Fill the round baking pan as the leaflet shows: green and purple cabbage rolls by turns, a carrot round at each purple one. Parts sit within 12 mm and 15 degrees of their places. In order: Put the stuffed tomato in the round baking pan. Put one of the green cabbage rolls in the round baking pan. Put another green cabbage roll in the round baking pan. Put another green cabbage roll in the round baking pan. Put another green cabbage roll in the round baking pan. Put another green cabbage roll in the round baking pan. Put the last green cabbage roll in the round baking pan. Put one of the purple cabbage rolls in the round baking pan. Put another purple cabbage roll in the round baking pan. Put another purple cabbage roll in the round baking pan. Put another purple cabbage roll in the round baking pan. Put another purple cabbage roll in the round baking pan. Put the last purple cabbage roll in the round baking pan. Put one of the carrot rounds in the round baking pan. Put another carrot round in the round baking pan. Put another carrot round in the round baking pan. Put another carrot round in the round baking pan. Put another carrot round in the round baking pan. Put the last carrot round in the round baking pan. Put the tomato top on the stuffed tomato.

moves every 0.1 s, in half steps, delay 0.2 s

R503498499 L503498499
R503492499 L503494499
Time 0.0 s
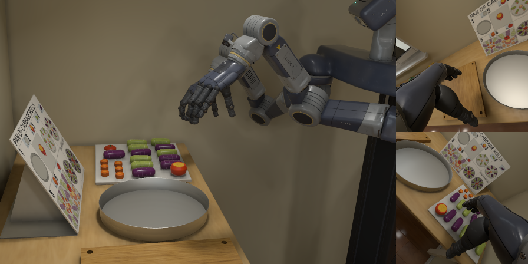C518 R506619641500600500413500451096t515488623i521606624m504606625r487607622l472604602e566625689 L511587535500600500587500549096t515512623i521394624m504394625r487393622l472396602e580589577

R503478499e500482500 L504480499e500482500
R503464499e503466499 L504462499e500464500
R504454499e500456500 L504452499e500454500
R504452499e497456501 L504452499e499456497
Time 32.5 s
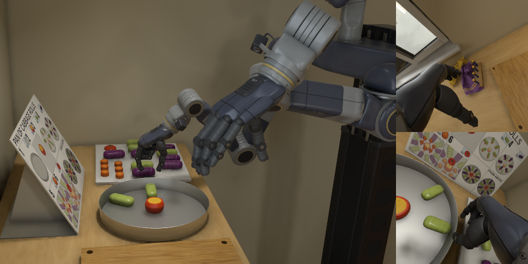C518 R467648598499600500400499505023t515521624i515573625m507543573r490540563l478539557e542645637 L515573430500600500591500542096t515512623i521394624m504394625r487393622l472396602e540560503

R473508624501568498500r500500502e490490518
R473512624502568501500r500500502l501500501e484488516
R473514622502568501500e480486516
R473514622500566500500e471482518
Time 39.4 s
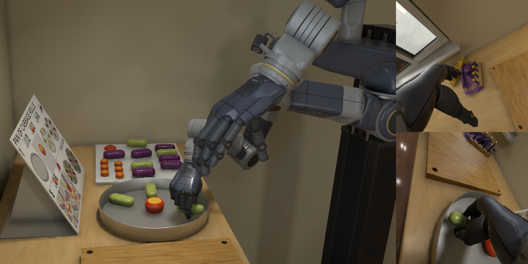C518 R501664549500600500467500405003t515532624i516555625m507545562r490543556l478541551e546647632 L516573430500600500591500542096t515512623i521394624m504394625r487393622l472396602e540560503

hold
R501500503t501507498i501494498
Rt500502499i500498499
Rt500499500i500501500
R502500501t500498500i500502500
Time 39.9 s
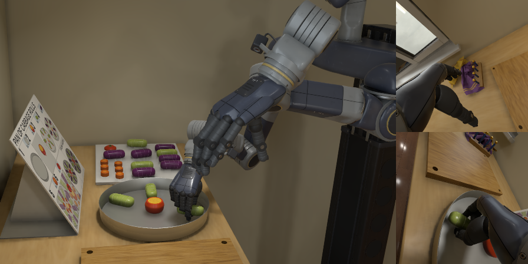C518 R501664550500600500467500405004t515531624i516555625m507545562r490543556l478541551e546647632 L516573430500600500591500542096t515512623i521394624m504394625r487393622l472396602e540560503

Rt500497500i500503500
Rt500496500i499504500
Rt500492500i499512500m500499505r500500503l500500503
Rt500492500i499514500m500499504r500499504l500499503
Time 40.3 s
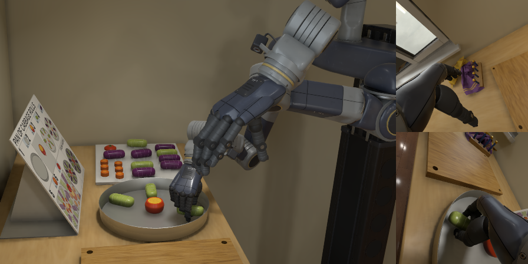C518 R501664550500600500467500405009t515528624i516558625m507545563r490543556l478541551e546647632 L516573430500600500591500542096t515512623i521394624m504394625r487393622l472396602e540560503

Ri499513500m499499508r500498507l501498506
Rt500499500i500504500m499500506
Rt500503500i500498500m499500506r499500503l500500503
Rr500500502l500500502
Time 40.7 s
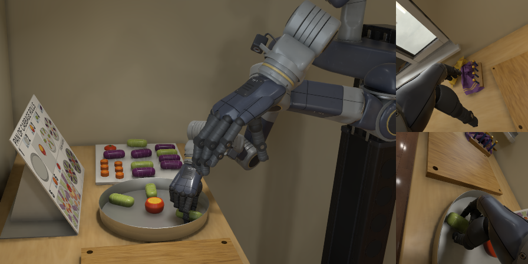C518 R501664549500600500467500405024t515520624i515574625m506543569r490541562l479540556e546647632 L516573430500600500591500542096t515512623i521394624m504394625r487393622l472396602e540560503

Rm500500502r500500502l500500502
R501500503
hold
R502500501r500499501
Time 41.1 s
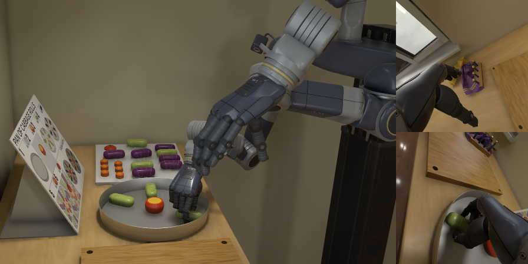C518 R501664550500600500467500406019t515523624i515571625m506543574r490541565l479539559e546647632 L516573430500600500591500542096t515512623i521394624m504394625r487393622l472396602e540560503

hold
hold
Rt500497500i500502500
R502498501
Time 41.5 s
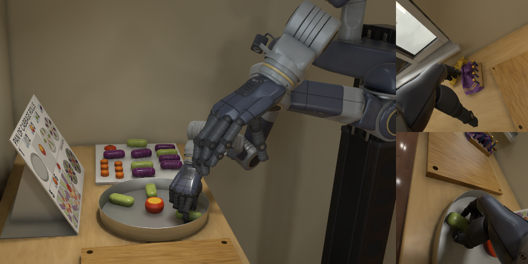C518 R501664550500600500467500405019t515523624i515571625m506543574r490540566l479539559e546647632 L516573430500600500591500542096t515512623i521394624m504394625r487393622l472396602e540560503

R502496501
R501494503
R501488503
R502476501
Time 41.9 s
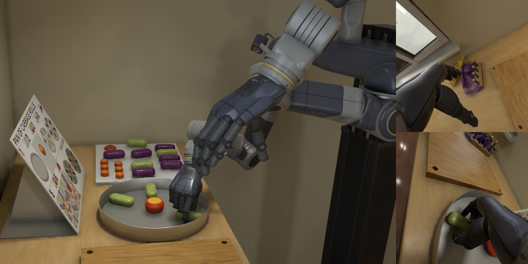C518 R501664550500600500467500405023t515520624i515573625m506543574r490540566l479539559e546647632 L516573430500600500591500542096t515512623i521394624m504394625r487393622l472396602e540560503

R501458503
R498442506
R492440518500498500500
R485448533500494500500
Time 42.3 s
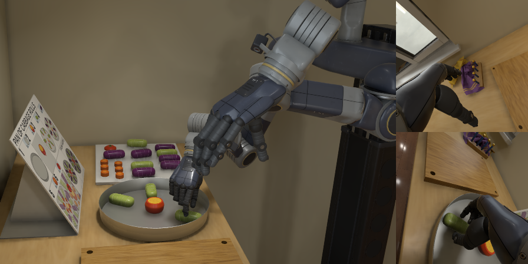C518 R500653551500600500468500405023t515520624i515573625m506543574r490540566l479539559e539644633 L516573430500600500591500542096t515512623i521394624m504394625r487393622l472396602e540560503

R476468553500490500500
R466484569500486500500e497488535
R456496586500484500500e502486543
R449502601500480500500
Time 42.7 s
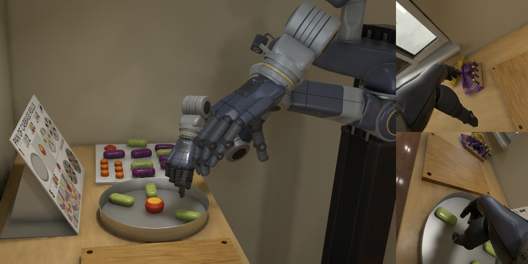C518 R493647563499600500476500403023t515520624i515573625m506543574r490540566l479539559e535641638 L516573430500600500591500542096t515512623i521394624m504394625r487393622l472396602e540560503

R444506608500476500500
R444508610501474498500
R446510610501470498500
R445512612500470500500
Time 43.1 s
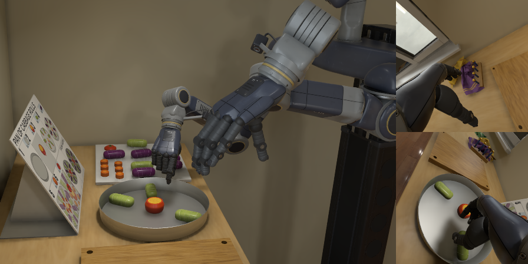C518 R482649584500600500491500400023t515520624i515573625m506543574r490540566l479539559e535637647 L516573430500600500591500542096t515512623i521394624m504394625r487393622l472396602e540560503

R443512612502472501500e471456541
R444512610502474501500e466450537
R449510601502478501500e465454528
R455508590502482501500e467456523
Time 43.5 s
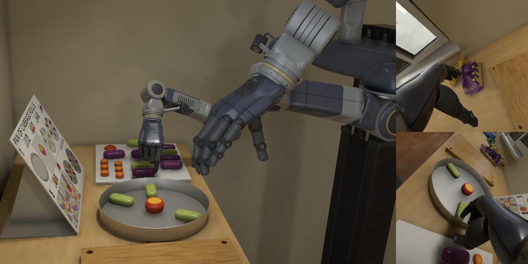C518 R469652609500600500513500401023t515520624i515573625m506543574r490540566l479539559e529628656 L515573430500600500591500542096t515512623i521394624m504394625r487393622l472396602e540559503

R465504573501486503500
R473502556501488503500
R483502537502492501500
R491500520
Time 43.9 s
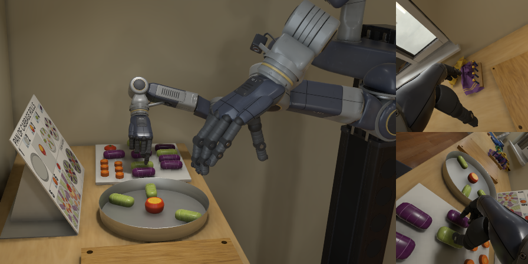C518 R460653626500600499525500403023t515520624i515573625m506543574r490540566l479539559e523620659 L515573430500600500591500542096t515512623i521394624m504394625r487393622l472396602e540560503

R497500509
hold
R503498499500500500500
R503498499
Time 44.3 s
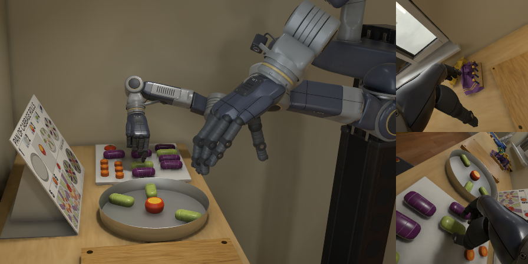C518 R458653629500600500526500404023t515520624i515573625m506543574r490540566l479539559e521618660 L515573430500600500591500542096t515512623i521394624m504394625r487393622l472396602e540560503

hold
R503500499
R503508499
R503516499500502500500
R503526499
R503532499
R503526499
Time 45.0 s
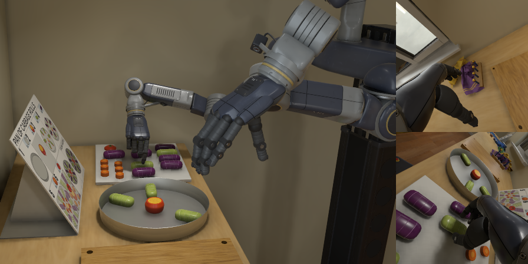C518 R458656629500600500525500403023t515520624i515573625m506543574r490540566l479539559e522619659 L515573430500600500591500542096t515512623i521394624m504394625r487393622l472396602e540560503

R503514499
R503504499
hold
R503500499
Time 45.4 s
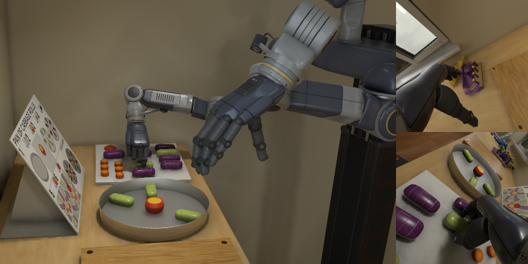C518 R458661629500600500525500403023t515520624i515573625m506543574r490540566l479539559e522621658 L515573430500600500591500542096t515512623i521394624m504394625r487393622l472396602e540560503

Ri500500501
hold
Rt500504500i500497500
Ri500494500
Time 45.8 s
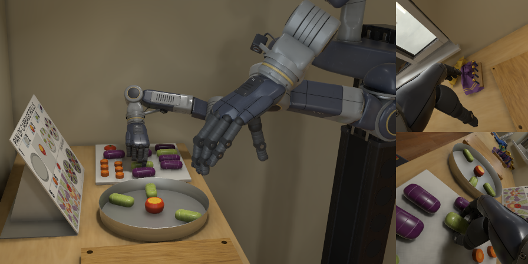C518 R458662629500600500525500403023t515520624i515574626m506543574r490540566l479539559e523621658 L515573430500600500591500542096t515512623i521394624m504394625r487393622l472396602e540560503

Ri500494500
Rt500503501i500495500
Ri500499499
R502498501t500501500i500495499
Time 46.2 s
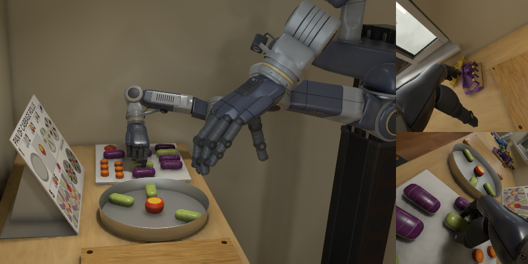C518 R458662628500600500525500403018t515523624i515569626m506543574r490540566l479539559e523621658 L515573430500600500591500542096t515512623i521394624m504394625r487393622l472396602e540560503

Rt501506498i501491498m500500499r500500498l500500499
Rt500510497i501487497m500500497r500500497l500500497
R503496499l501500497
R503488499t500512497i501489497m500500497r500500497
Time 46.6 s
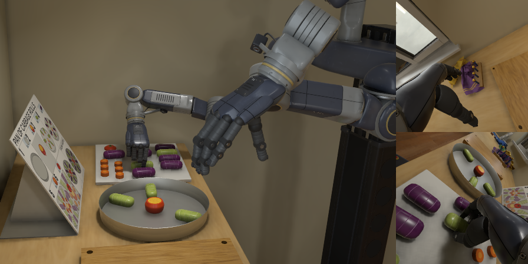C518 R458662629500600500525500403016t515524624i515566625m506543572r490540564l479539557e522621658 L515573430500600500591500542096t515512623i521394624m504394625r487393622l472396602e540560503

R503476499t501511498m500500497r500500497l501501498
R503456497500502500500m500500497l500500498
R504440493500504500500m500500497r500500497l500500498e494482511
R507438479500510500500m500500497l500500498
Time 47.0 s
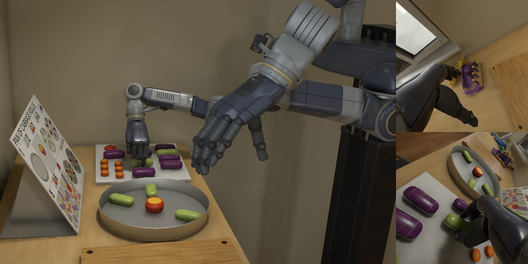C518 R458656628500600500525500403013t515526624i515565625m506544569r490540561l479540555e522620659 L515573430500600500591500542096t515512623i521394624m504394625r487393622l472396602e540560503

R511446461500516500500m500500497r500501497l500501498
R515466442500524500500
R519482424500534500500t501510498i502490498m500501497l500501498
R524494405500542500500r499501498
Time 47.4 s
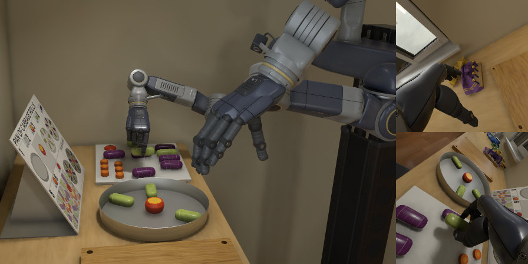C518 R461645618500600500509500400012t515527624i515565625m506544565r490541558l479541553e523620659 L515573430500600500591500542096t515512623i521394624m504394625r487393622l472396602e540560503

R527498391500550500500e527546471
R529498383500558500500e526544467
R528498379499564502500i501490497r500502499l500501499e521542456
R530498375497566501500e511536449
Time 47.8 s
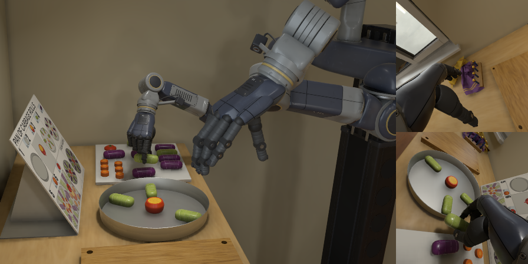C518 R466645597500600501475501403012t515527624i516565625m506545563r490541556l478541551e529630653 L515573430500600500591500542096t515512623i521394624m504394625r487393622l472396602e540560503

R532498376498568499500
R531498377500568500500
R528498379499566502500
R528500381499562502500
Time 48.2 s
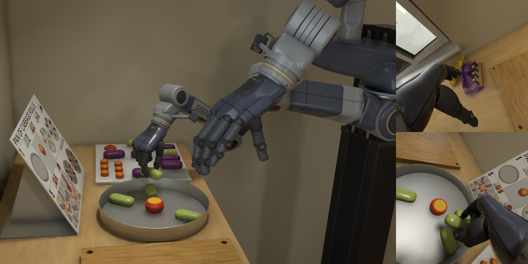C518 R472645570500600501431501428012t515527624i516564625m506545563r490543556l478542550e528636640 L515573430500600500591500542096t515512623i521394624m504394625r487393622l472396602e540560503

R527500384499556502500
R524500398497548501500e450476411
R521504414498540499500
R516518436500530500500
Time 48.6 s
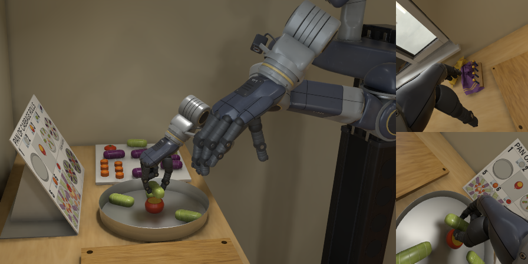C518 R478645544500600500407500463012t515527624i516564625m506545563r490543556l478542550e518634621 L515573430500600500591500542096t515512623i521394624m504394625r487393622l472396602e540560503

R512534453499522502500
R509550473499514502500
R506560487500506500500
R503554497498502499500
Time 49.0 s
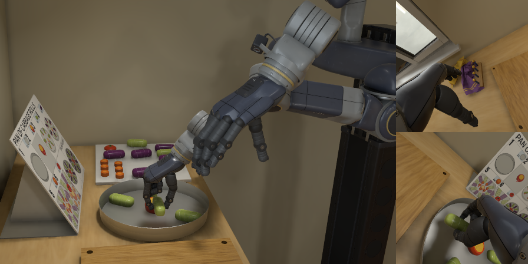C518 R480653533499600501402500480012t515527624i516564625m506545563r490543556l478542550e517633610 L516573429500600500591500542096t515512623i521394624m504394625r487393622l472396602e540560503

R502544501
R501530503e506504508
R501516503e501500504
hold
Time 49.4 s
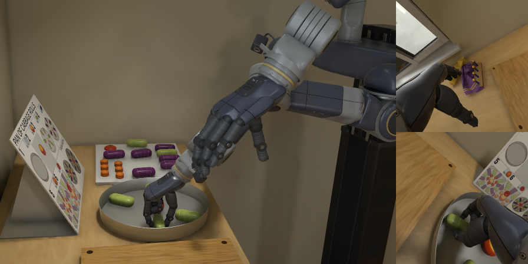C518 R481663532500600500402500481012t515527624i516564625m506545563r490543556l478542550e521636611 L516573430500600500591500542096t515512623i521394624m504394625r487393622l472396602e540560503

hold
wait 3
R501500503
hold
R501498503
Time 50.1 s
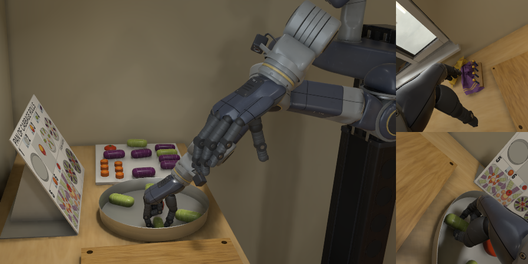C518 R480664532500600500402500481012t515527624i516564625m506545563r490543556l478542550e521636612 L516573430500600500591500542096t515512623i521394624m504394625r487393622l472396602e540560503

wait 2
Rt501508498i501493498
R502496501t500503500i500498500
Rt500499500i500501500
R502494501t500498500i500502500
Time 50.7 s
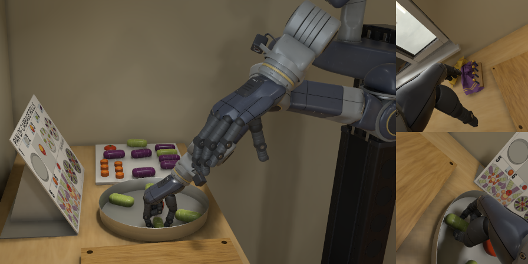C518 R480664532500600500402500481013t515527624i516564625m506545563r490543556l478542550e521636612 L516573430500600500591500542096t515512623i521394624m504394625r487393622l472396602e540560503

R501486503t500497500i500503500
R501476503t500496500i500504500
R501460504t500494500i500507500m500499505r500498504l500498504
R499444510500502500500m500498507l501497504
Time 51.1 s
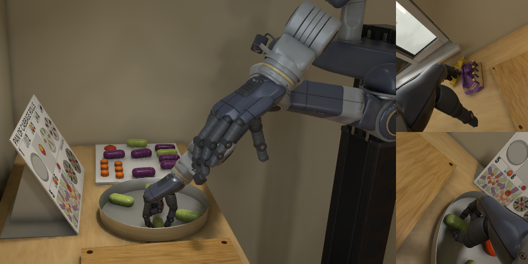C518 R480661532500600500402500481018t515523624i515568625m506545563r490543556l478542550e520636611 L516573430500600500591500542096t515512623i521394624m504394625r487393622l472396602e540560503

R495442526500506500500t500497500m500499509r500498507l500499504
R493452546500510500500m500500506l500500502
R486468571500514500500m500501504r500500504l500500502e499500534
R482486591500518500500r500500502e511510548
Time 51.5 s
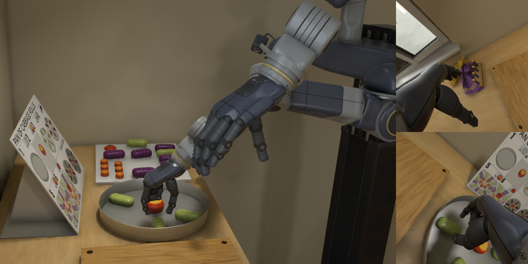C518 R480650536500600500401500484025t515519624i515574625m506543571r490541561l478540555e517633612 L516573429500600500591500542096t515512623i521394624m504394625r487393622l472396602e540560503

R478496609500522500500r500500502l500500502e526518555
R477500619503526499500m500500501r500500502e536522555
R475502623503532499500l501500502e540520550
R475504623500536500500e540518543
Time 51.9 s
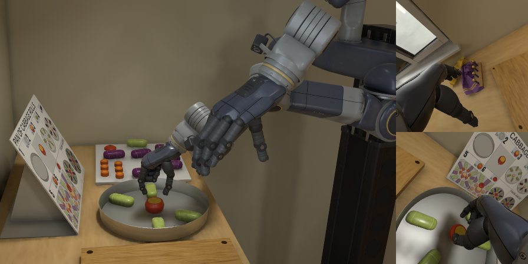C518 R475647558500600500400500499026t515518624i515574625m506544574r490540565l478540557e523637624 L515573430500600500591500542096t515512623i521394624m504394625r487393622l472396602e540559503

R475504623500542500500e536516538
R475506623502546501500l500499501e530512529
R475506623502550501500e524508523
R475506623502554501500e517504518
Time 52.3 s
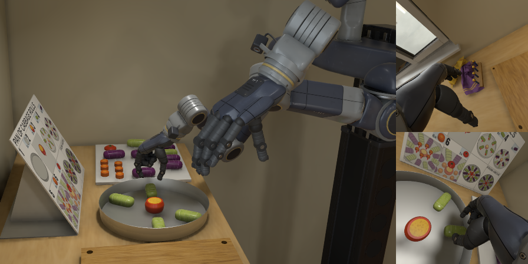C518 R469648585500600499404500529025t515518624i515574625m506543574r490541566l479540558e532641633 L516573430500600500591500542096t515512623i521394624m504394625r487393622l472396602e540560503

R476508621500556500500e509498518
R475508623500558500500e501494517
R475506623502556501500e494492517
R475506623502552501500e489488520
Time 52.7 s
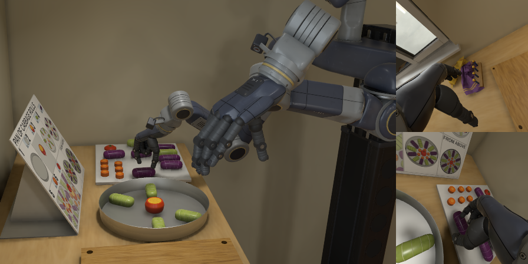C518 R463650612500600499424500565025t515518624i515574625m506543574r490541566l478539559e535641637 L516573430500600500591500542096t515512623i521394624m504394625r487393622l472396602e540559503

R475506623502546501500e488486523
R476506621500540500500e485482525
R476504621500536500500e483480526
R478502621502534501500e480476527
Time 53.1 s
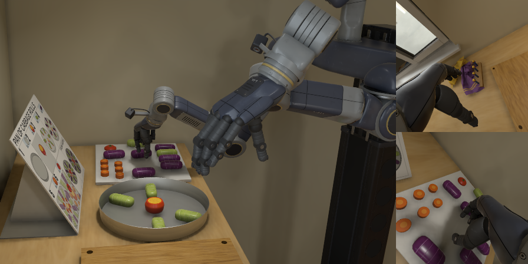C518 R456652640500600500454500589025t515519624i515574625m506543574r490541566l478539559e533638642 L515573430500600500591500542096t515512623i521394624m504394625r487393622l472396602e540560503

R477502617502528501500e480474529
R477500611502522501500e480470529
R481500593501518503500
R486500571501514503500
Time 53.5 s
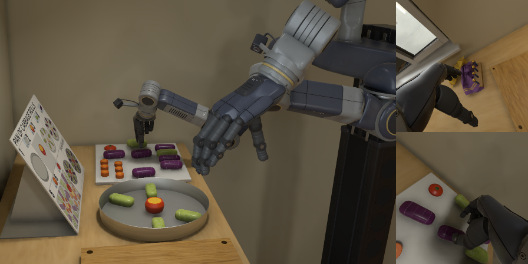C518 R451653666501600499477501597025t515519624i515574625m506543574r490541566l478539559e528632649 L515573430500600500591500542096t515512623i521394624m504394625r487393622l472396602e540560503

R493498546502510501500
R497498527502506501500
R499498510
hold
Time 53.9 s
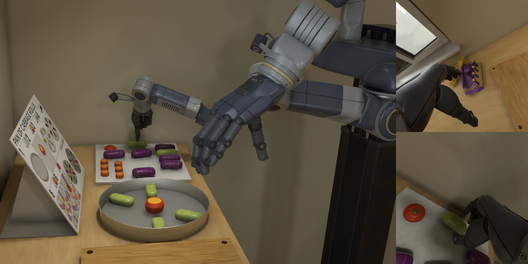C518 R447654681500600500487500599025t515519624i515574625m506543574r490541566l478539559e525629651 L515573430500600500591500542096t515512623i521394624m504394625r487393622l472396602e540560503

hold
R503498499
hold
hold
hold
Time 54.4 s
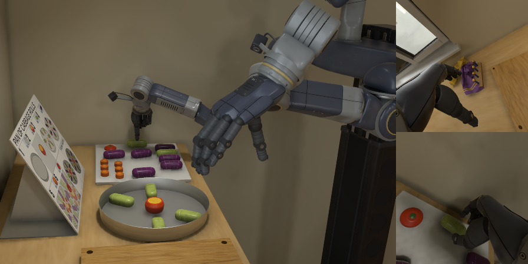C518 R447654681500600500487500599025t515519624i515574625m506543574r490541566l478539559e525629651 L515573430500600500591500542096t515512623i521394624m504394625r487393622l472396602e540560503

R503498497
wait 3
R501506503500504500500
R501516504500506500500
R501526503
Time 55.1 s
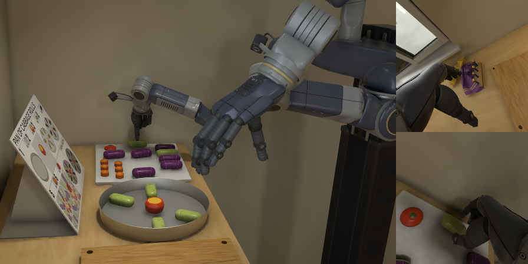C518 R447654681500600500489500599025t515519624i515574625m506543574r490541566l478539559e525629651 L515573430500600500591500542096t515512623i521394624m504394625r487393622l472396602e540560503

R504530501
R504524499
R503514499
hold
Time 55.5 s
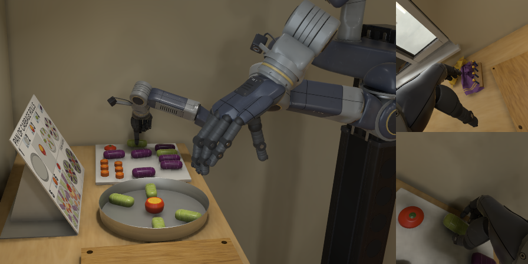C518 R447660682500600500490500599025t515519624i515574625m506543574r490541566l478539559e526630650 L515573430500600500591500542096t515512623i521394624m504394625r487393622l472396602e540560503

R503500499
hold
hold
Rt500504500i499496500
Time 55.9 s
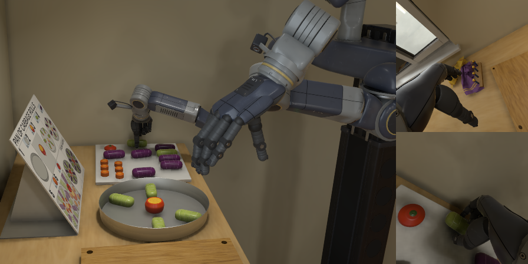C518 R447661682500600500490500599025t515519624i515574625m506543574r490541566l478539559e527631650 L515573430500600500591500542096t515512623i521394624m504394625r487393622l472396602e540560503

Rt500505500i499495500
Rt500505500i500495500
Rt500504500i500494500
Rt500504500i500494500
Rt500501500i500498500
